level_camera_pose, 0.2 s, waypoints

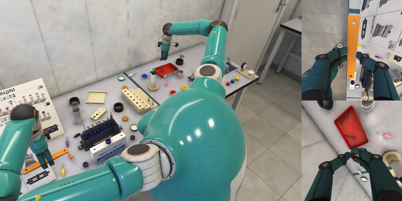R 112 774 1276, -6 95 29, 10 30 -95, 1, tips 0 -10 145, 12 8 147, -12 9 146. L -355 729 456, 0 100 0, -60 0 80, 17, tips 0 17 145, 12 -16 146, -12 -16 146. Base. Camera 924, 3 67 74, 100 -4 0
R528694569494595529510530405001t500500500i500500500m500500500 L411682364500600500440500580017t500500500i500500500m500500500 B500500500

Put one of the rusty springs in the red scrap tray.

R531702574494595531510531405000t500502499i500498499m500498500 L411682364499600499439501579002t500484493i500511496m500512496
